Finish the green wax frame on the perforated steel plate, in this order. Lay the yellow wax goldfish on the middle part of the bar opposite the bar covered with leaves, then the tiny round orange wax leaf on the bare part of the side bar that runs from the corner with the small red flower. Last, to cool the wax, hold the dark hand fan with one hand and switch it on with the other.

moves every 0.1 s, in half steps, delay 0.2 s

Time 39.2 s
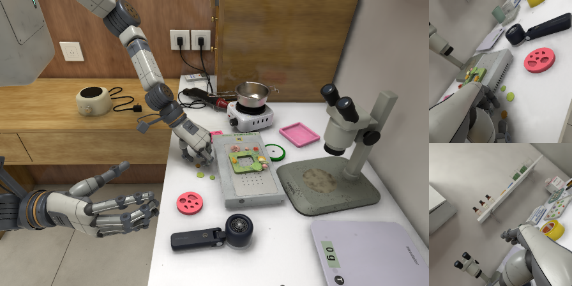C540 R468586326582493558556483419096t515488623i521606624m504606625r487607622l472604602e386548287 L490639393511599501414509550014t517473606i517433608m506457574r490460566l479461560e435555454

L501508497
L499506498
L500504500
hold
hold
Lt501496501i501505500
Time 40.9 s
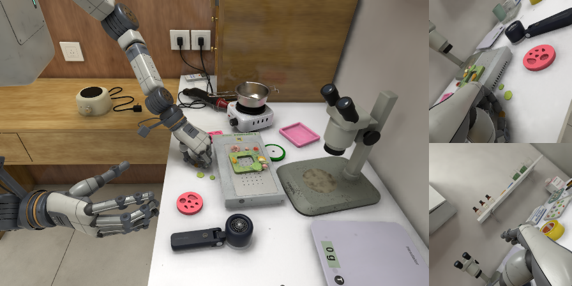C540 R468586326582493558556483419096t515488623i521606624m504606625r487607622l472604602e386548287 L490641392511599500413509549003t517468606i518442608m506457573r490460565l479461559e434557452

Lm500500497r500500497l501500497
Lm500500497
hold
Lm500499498r500499498l500499499
hold
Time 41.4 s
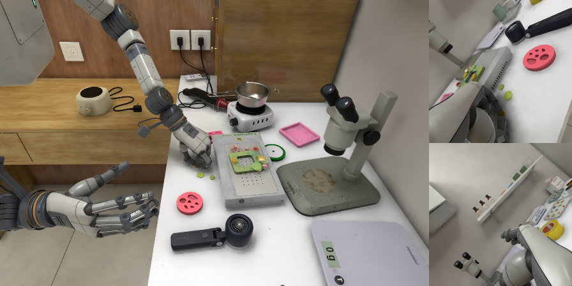C540 R468586326582493558556483419096t515488623i521606624m504606625r487607622l472604602e386548287 L490641392511599500413509549002t517467606i518442608m506456568r490460561l479461555e434557452

hold
L500496500
L498492501
L500488500t501498499i501504498m500500499r500499499l500499499
L500486500r500499500
L500480500t500499499m500501500l500500501
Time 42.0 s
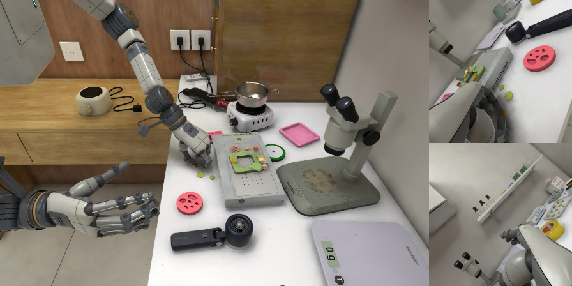C540 R468586326582493558556483419096t515488623i521606624m504606625r487607622l472604602e386548287 L490641392511599500413509549003t517467606i518443608m506456567r490459559l479460554e434556453

L500474500i500503499m500501501r500500501
L500460500
L504448499m500500501
L520446502498498501500
L538454499498496501500
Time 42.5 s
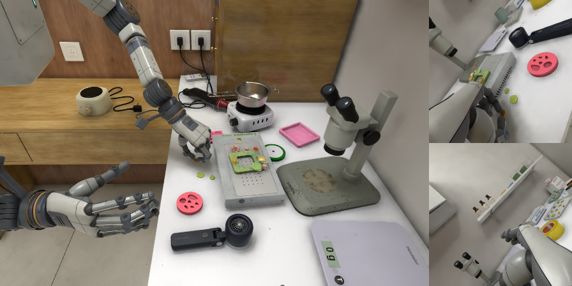C540 R468586326582493558556483419096t515488623i521606624m504606625r487607622l472604602e386548287 L490634392511599500413509549002t518467606i518443608m506457567r490458560l478460555e435553457

L558474501500494500500e537476485
L572490500500492500500
L581498501500492500500
L581500501500492500500
L575500501499494498500
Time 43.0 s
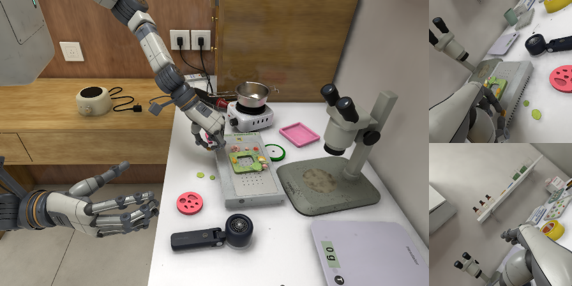C540 R468586326582493558556483419096t515488623i521606624m504606625r487607622l472604602e386548287 L501624393511599500411509545002t518466606i518443608m506456567r490458560l478460555e443547456

L560500502499494498500
L539508501
L515518501t500499500i501503498
L503514501
L500506500
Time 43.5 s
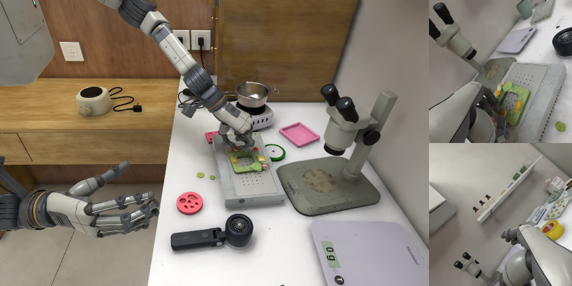C540 R468586326582493558556483419096t515488623i521606624m504606625r487607622l472604602e386548287 L519625393511599501409510540002t518466606i518443608m506456567r490458560l478460555e450545444

Lr500500501
hold
hold
L503502501
L504504501
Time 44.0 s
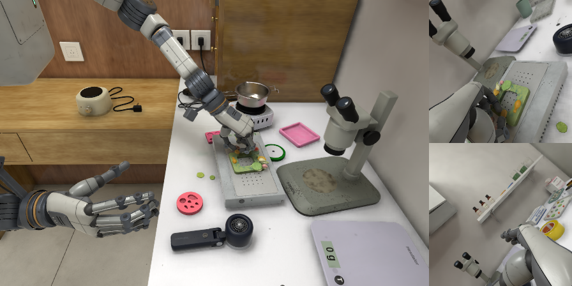C540 R468586326582493558556483419096t515488623i521606624m504606625r487607622l472604602e386548287 L519627393511599501409510540002t518466606i519443608m506456568r490459561l478460555e450546443

L504504501
L503504501
L503506501
L500510500
L500510500
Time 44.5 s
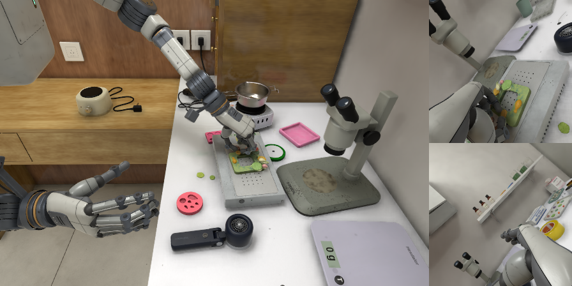C540 R468586326582493558556483419096t515488623i521606624m504606625r487607622l472604602e386548287 L520628393511599501409510540002t518466606i519443608m506456568r490458561l478460555e450546442

L500508500
L500500500
hold
hold
hold
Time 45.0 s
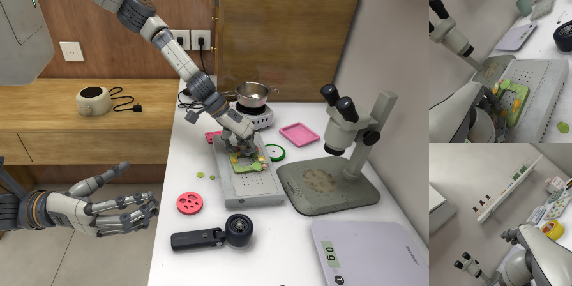C540 R468586326582493558556483419096t515488623i521606624m504606625r487607622l472604602e386548287 L520629393511599501409510540001t518466606i519444608m506456568r490458561l478460555e450547441

hold
hold
Li500502500
L500498500i500501500
Lt500502500i500498500
Lt500505500i500495499
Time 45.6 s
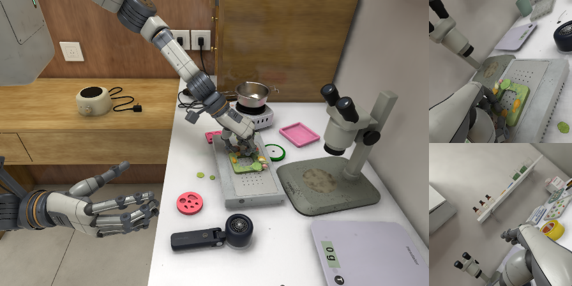C540 R468586326582493558556483419096t515488623i521606624m504606625r487607622l472604602e386548287 L520629393511599501409510540001t518466606i519444608m506456568r490458561l478460555e450547441

Lt500507500i499491499m500500502r500500501l500500501
Lt500504500i499493500m500500504r500500502l500500502
Lm500500505
Lm500500504r500500502l500500502
Lr500500502
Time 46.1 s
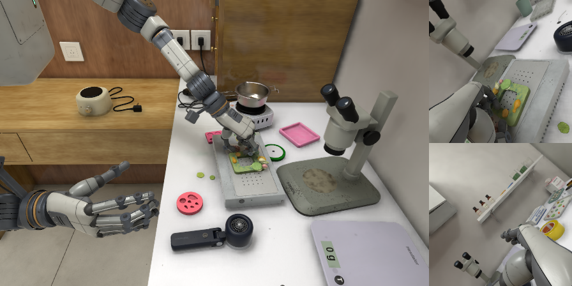C540 R468586326582493558556483419096t515488623i521606624m504606625r487607622l472604602e386548287 L520629393511599501409510540011t518472606i518435607m506456570r490459562l478460556e450546441

Ll500500502
Lm500500501r500500502
Lr500501501
Lr500501502l501501501
R505504502498500505500t500511501i500489501m500488500r500488500l500491504 L500492500
R517514505492502513500 L500478500
R526522508488504521500t500514501i500487500m500488500r500489500l500493503 L496462501498500501500
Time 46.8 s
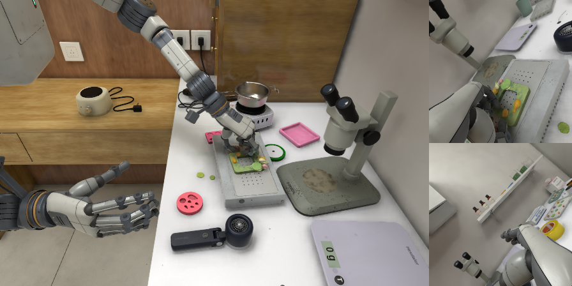C540 R468586326582494558556483419096t515488623i521605624m504606625r487606622l472604602e386548287 L520629393511599501409510540011t518472606i518435608m506457574r490459566l479460559e450546441

R533528509484506527500t500512500i500489500m500488500r500489500l501493503 L488448502494502502500
R534532511481506530500t500512500i500488500m500488500r500488500l501488503 L472450506487506500500
R531532510482506532500t500505500i500497500m500499500r500493500l500492502 L453464510479510501500
R529532509482506532500t501518498i500490499m500496499r500495500l500494501 L437476514471514502500
R528532507482506532500t500505500i500497500m500498500 L433482513469514502500
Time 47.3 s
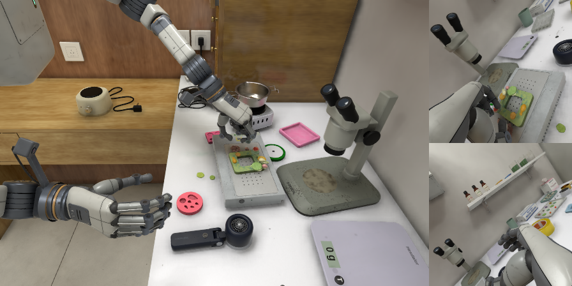C540 R476594328582520553556485419060t515509624i521584625m504585625r488585622l473587609e385549289 L516618394511599494410513542011t518472606i518435608m506457574r490460566l479461560e449542451

R525530506482506532500t501518498i500489499m500491499 L433486513469514502500
R523530505480506533500t499493500i500503500m500498500 L434488513469516502500
R520530503480506533500 L441490513471514502500
R515528501482506532500t499489501 L458490508479510501500
R513526500482504532500 L473496503488506502500
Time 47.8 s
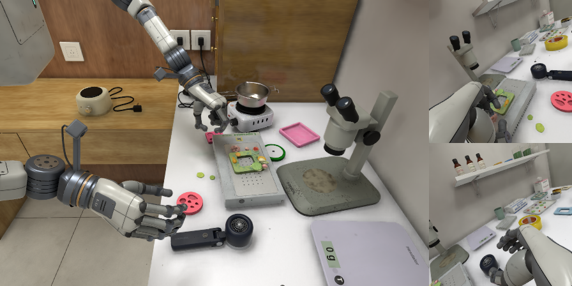C540 R482603329574551543556488418045t515519624i521578625m504580625r488582622l473584609e383553295 L498613396507593465416524549011t518472606i518435608m506457574r490460566l479461560e438540468

R513526500480504535500 L490498501
R510524499480506535500
R508524497480506533500
R506520498482504532500
R505516496482504532500
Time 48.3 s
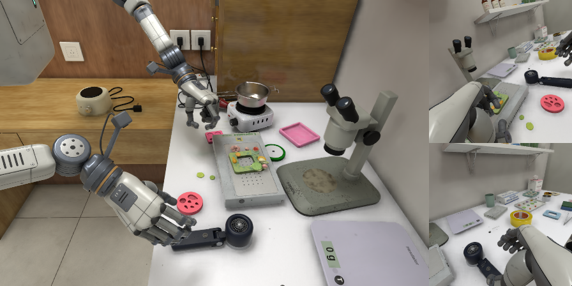C540 R485611329557577528554491416055t514512625i521582625m504582625r488582622l473584609e391559297 L493611397505590458418527550011t518472606i518435608m506457574r490460566l479461560e435538472

R505514496482506532500
R503516497480506533500
R510524499484504527500
R523540500492502513500
R529546503
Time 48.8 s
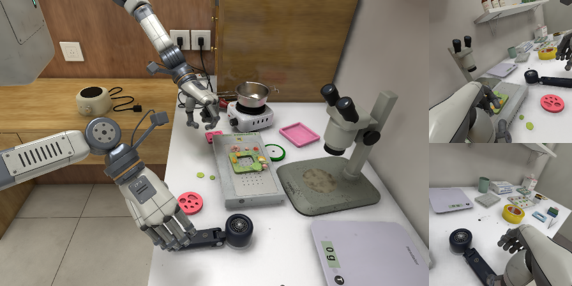C540 R486616328532594511553492415055t514512625i521582625m504582625r488582622l473584609e402565301 L493611397504591458418527550011t518472606i518435608m506457574r490460566l479461560e435538472

R527540503500500500500
R518524502
hold
hold
hold
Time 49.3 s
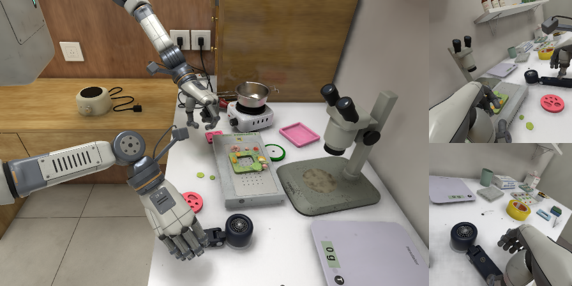C540 R491626328529595509553493415055t514512625i521582625m504582625r488582622l473584609e409568307 L494611397504591458418527550011t518472606i518435608m506457574r490460566l479461560e435538472

R506506504500502500500
R510514511
R514520516500504500500
R514524514
R507524508
R503522503
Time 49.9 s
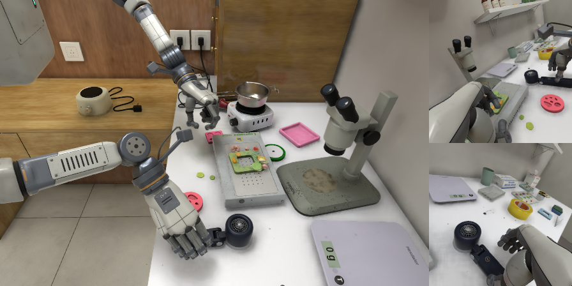C540 R493628330529595509551493414055t514512625i521582625m504582625r488582622l473584609e411570310 L493611397504591458418527550011t518472606i518435608m506457574r490460566l479461560e435538472

R500514500
hold
hold
hold
R500504500
R500508500
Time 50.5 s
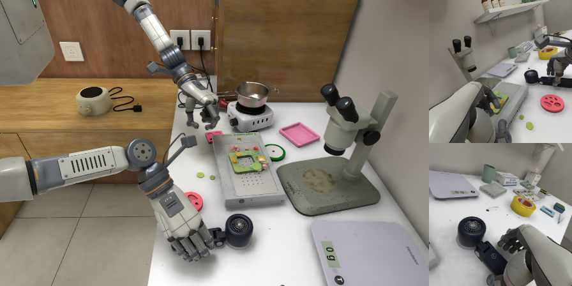C540 R494633331529595509551493414055t514512625i521582625m504582625r488582622l473584609e413570313 L493611397504591458418527550011t518472606i518435608m506457574r490460566l479461560e435538472

R501510502498502501500
R500512500
R500512500
R500512500
R500512500
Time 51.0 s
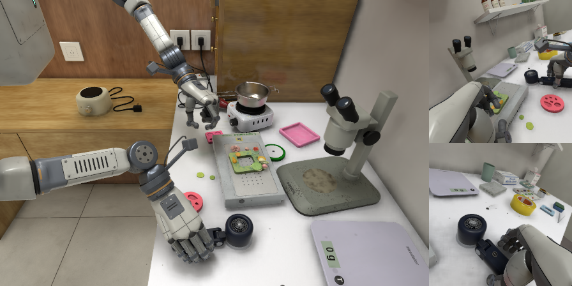C540 R494635331529596508550492414055t514512625i521582625m504582625r488582622l473584609e413571314 L493611397504591458418527550011t518472606i518435608m506457574r490460566l479461560e435538472

R500500500
hold
Rt501500500
hold
hold
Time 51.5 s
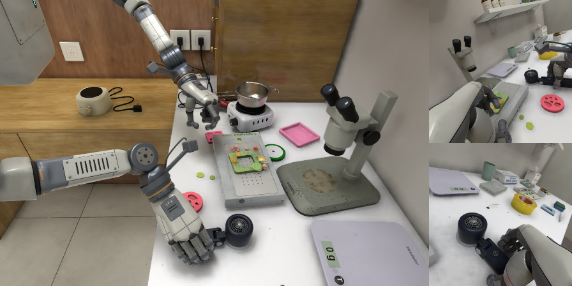C540 R494636331528596508550492414055t515512624i521582625m504582625r488582622l473584609e413571314 L493611397504590458418527550011t518472606i518435608m506457574r490460566l479461560e435538472

hold
Rt500503500i500498500m500498500r500498500l500498500
Rt500505500i500495500m500496500r500495500l500496500
Rt500505500m500496500r500495500l500496500
Rt500504500i500495500m500495500r500495500l500496500
Rt500504500i500495500m500496500r500495500l500496500
Rt500504500m500496500r500495500l500496500
Rt500504500i500496500m500496500r500495500l500496500
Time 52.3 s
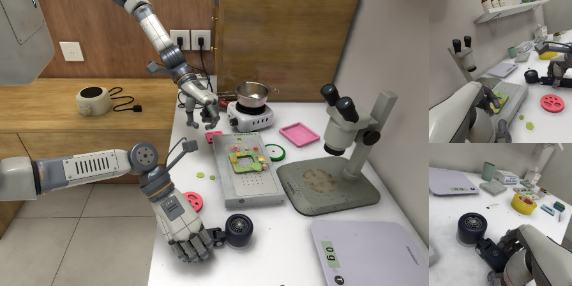C540 R494636331529596508550492414044t515517624i521576625m504576625r488576622l473579609e413571314 L493611397504591458418527550011t518472606i518435608m506457574r490460566l479461560e435538472

Rt500504500i500501500m500496500r500495500l500496500
Rt500499500m500496500r500495500l500496500
Rm500496500r500494500l500495500
Rm500496500r500494500l500495500
Rm500496500r500494500l500495500
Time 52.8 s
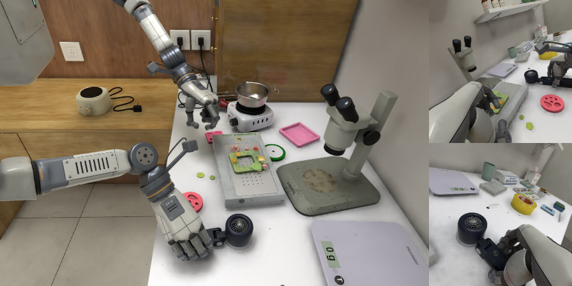C540 R494636331529596508550492414038t515520625i521575625m504570625r488568622l472572609e413571314 L493611397504591458418527550011t518472606i518435608m506457574r490460566l479461560e435538472

Rm500496500r500494500l500495500
Rt500504499m500501500r500503500l500501500
Rt501516497i500493499m500498499l500502500
Rt501521495i500490498m500496498
Rt501516497i500492499r500502500
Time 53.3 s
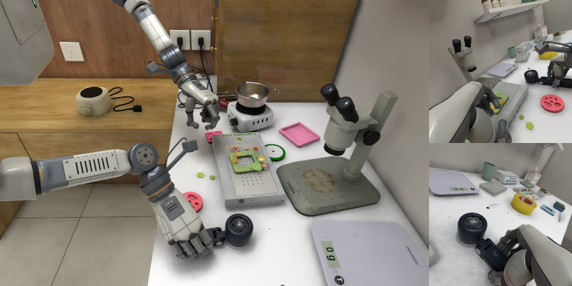C540 R494636331529596508550492414037t515520624i521575625m504567625r488563622l472567609e413571314 L493611397504591458418527550011t518472606i518435608m506457574r490460566l479461560e435538472

Rt501517496i500490498m500493497
Rt502520495i499488498m500492497
Rt502522494i499487498m500491497
Rt502524493i499486497m501490497r500499500l500498500
Rt502525493i500485497m501489497r500498500
Lt506496502i499495503m500500502
Lt528483502i498476510m499496522r500503508l500501503
Lt543465494i501443503m497461549r497485540l498498521
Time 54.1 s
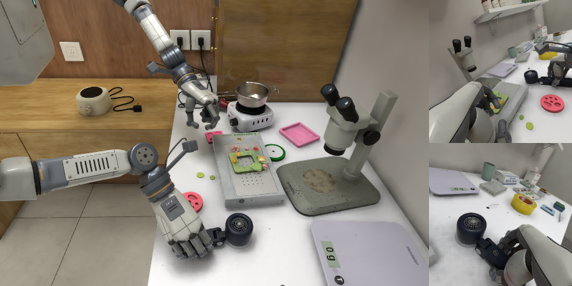C540 R494636331529596508550492414032t515524624i521573625m504567625r488565622l472567609e413571314 L493611397504591458418527550011t518472606i518435608m506457574r490460566l479461560e435538472

Lt541450480i504438491m498408537r492438552l491471542
Lt517445469i509455484m499401506r493403526l483426529
Lt493455471i508479487m501434482r496417495l483423505
Lt491476481i506491493
Lt492491494i503499499m501499499r500489492
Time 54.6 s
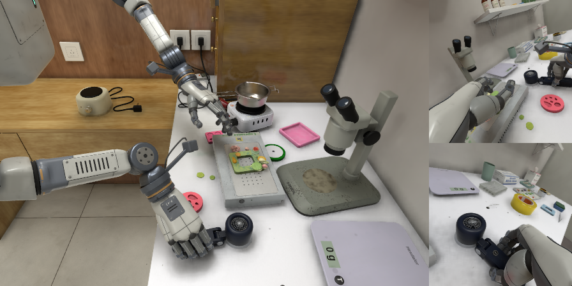C540 R494636331529596508550492414032t515524624i521573625m504567625r488564622l472567609e413571314 L493611397504591458418527550034t569413585i523365604m504363616r483384618l467411605e435538472

Lt496504506i502507507m500530516r500513508l500501500
Lt491513515i502520516m500585509r503564514l504532515
Lt483519518i502524517m501601466r507597481l513571502
Lt480518513i502517511m501570440r506578447l516574469
Lt483511506i501509505r504534442l509546453
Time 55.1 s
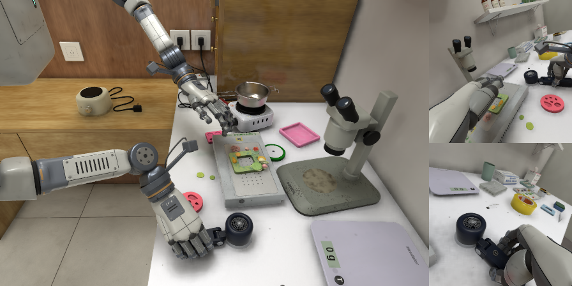C540 R494636331529596508550492414031t515524624i521573625m504567625r488564622l472567609e413571314 L494611397504591458418527550000t553406585i528373612m504415625r485405621l464401601e435538472

Lt491506502i500506503m500501480l505512466
Lt497502500m500499494l503500488
Rm500489496 Lt499502500l501499495
R498492501t503526492 Ll501500498
R498482501t503527492i499485497 L502500499l500500498
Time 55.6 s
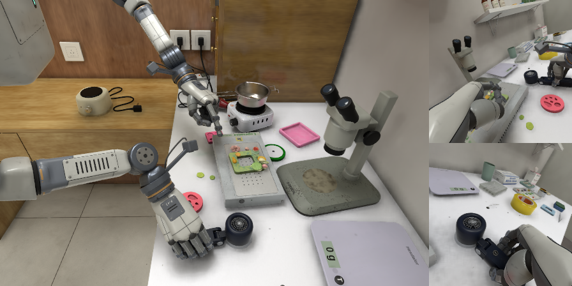C540 R494636331529596508550492414031t515524624i521573625m504567625r488564622l472567609e413571314 L493611397504591458418527550000t533421594i529389621m505460565r490462559l478463558e435538472

R500472500t503527491i499484496 L503500497l500500499
R502462499t503528491m501488496
R500450500t503530489i500482495m501487495 L503500497l500499499
R501438504502498499500t503532488i500481495 L503500497
R510440518502492499500 L505500496
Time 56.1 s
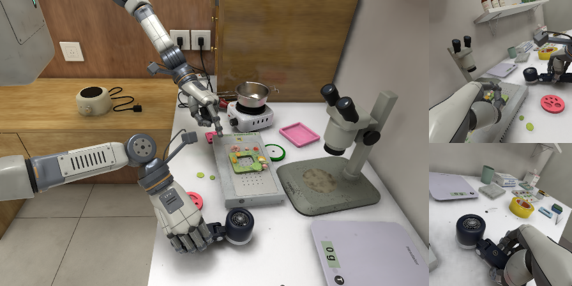C540 R494629331529596508550492414031t515524624i520573625m504567625r488564622l472567609e412570313 L494612396504591458418527550000t533422594i529390621m505460564r490462559l478463555e435538472

R523448536503486497500 L505502496
R535468551505480496500m500486495 L507502495
R540486558507476495500 L507500495
R541494562506474494500 L507500495
R541496562506474494500 L505500496
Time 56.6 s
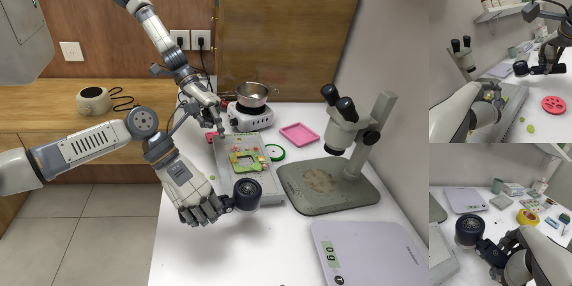C540 R500617340529595514560494420031t515524624i521573625m504567625r488564622l472567609e415570312 L495612395504591458418527550000t533422594i529390621m505460564r490462559l478462554e437538471

R542496564507474495500 L505500496
R542496564507476495500 L505500496
R540496560507476495500 L503502497
R535496551507478495500 L501502497
R527494541505482496500 L501500497
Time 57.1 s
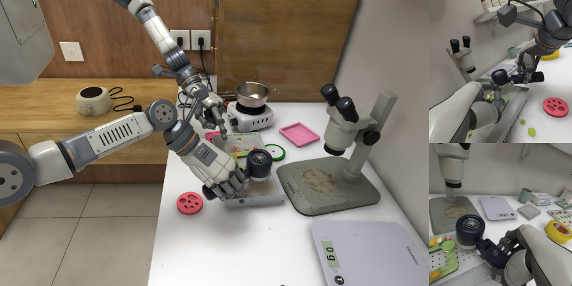C540 R511616358528592527577495436031t515525624i521573625m503567625r488564622l472567609e424570317 L497612394504591458418527550000t533422594i529390621m505460564r490462559l478462554e438538469

R519496529503488497500
R512498515501494497500 L501500497
R504498505
L500500500
R498498501
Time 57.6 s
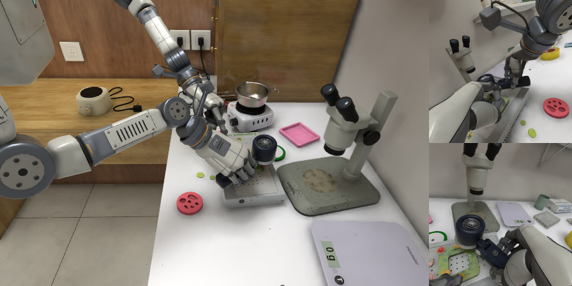C540 R517615366527591533584494446031t515525624i521573625m503567625r488564622l472567609e431570320 L497612393504590458418527550000t533422594i529390621m505460564r490462559l478462554e439538469

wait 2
Rt505535487i499479494m501485494 L508500487
Rt505537485i499478493 L517498471
Ri500477493m501484493 L528496452
L534498441497500499500
L534500441
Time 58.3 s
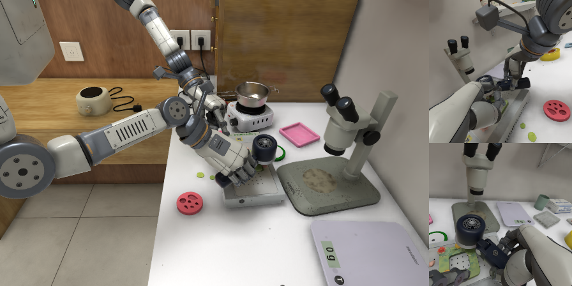C540 R517615367527590533584494446031t515525624i520573625m503567625r488564622l472567609e431570320 L499612391504591458418527550000t533422594i529390621m505460564r490462559l478462554e440539466

L531504449
L520516472
L507524491
L500518500
hold
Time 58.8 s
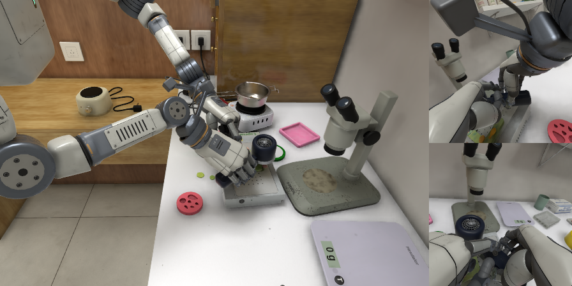C540 R517615367527590533584495446030t515524624i521573625m503567625r488564622l472567609e431570320 L507613377505590457418528550000t533422594i529390621m505460564r490462559l478462554e448542454

hold
hold
hold
L501504502
L501510502
L500512500
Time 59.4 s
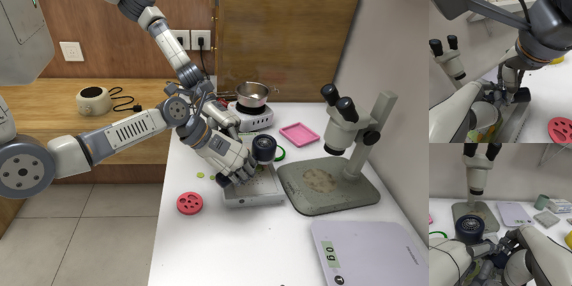C540 R517615367527590533584494446030t515524624i521573625m503567625r488564622l472567609e431570320 L507615377505590457418528549000t533422594i529390621m505460564r490462559l478462554e448543453

L501510502
L499510503
L499512503
L501512502
L501514502503500501500
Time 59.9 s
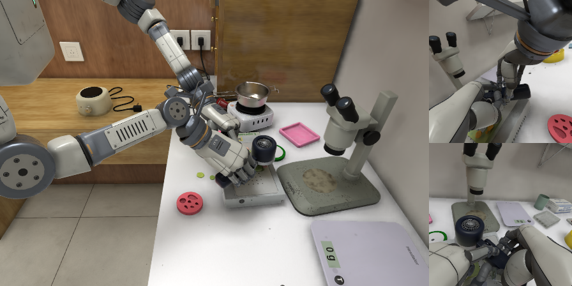C540 R517616366527591533584495446030t515524624i521573625m503567625r488564622l472567609e431570320 L507618378505590456418528549000t533422594i530388621m505460564r490462559l478462554e448544452

L499514503i498502501
R501494502 L499516503i497503501
R500498500500500500500 L500498500500500500500
L498496501503500501500i496505502
Li496505502
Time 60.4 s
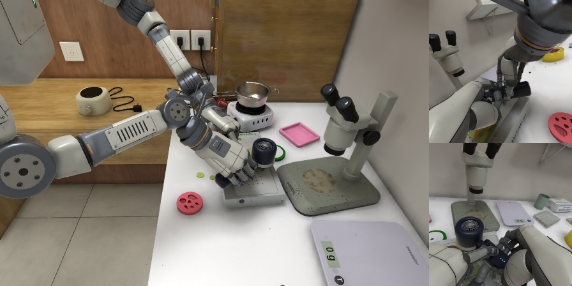C540 R517616366527591532584495445030t515524624i521573625m503567625r488564622l472567609e431570320 L507620378505589456418529549000t533422594i531387620m505460564r490462559l478462554e448545450

L500502500i497506502
R499498498
hold
L499500503i498505502
L498486501503498503500
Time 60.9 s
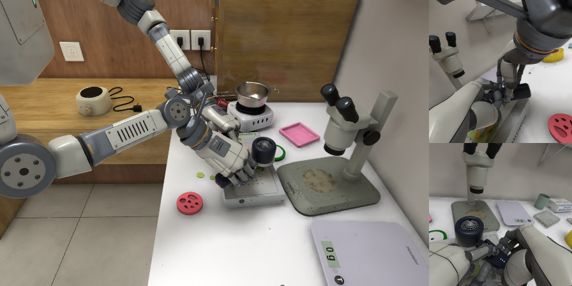C540 R517616366527591532584495446030t515524624i521572625m503567625r488564622l472567609e431570320 L507619378505590456418529550000t533422594i528390621m505460564r490462559l478462554e448544451

L499472498
L499462496
L499464496i501498499
L499478498i502496499
hold
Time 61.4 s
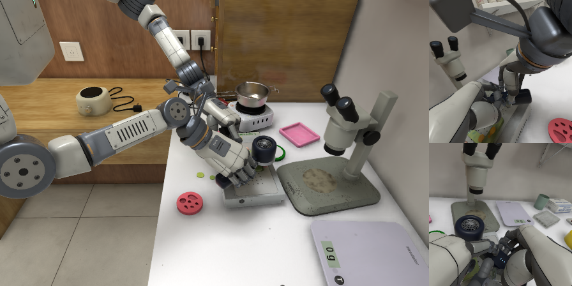C540 R517616366527591532584495445030t515524624i521572625m503567625r488564622l472567609e431570320 L507613377505590458418527549000t533422594i527394623m505460564r490462559l478462554e448542454

L499500498
L499500498
hold
hold
hold
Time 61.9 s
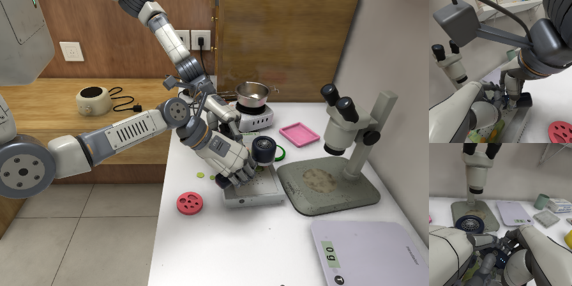C540 R517616366527591532584495445030t515524624i521572625m503567625r488564622l472567609e431570320 L507611377505590458417527549000t533422594i529390622m505460564r490462559l478462554e448541455

hold
hold
hold
hold
hold
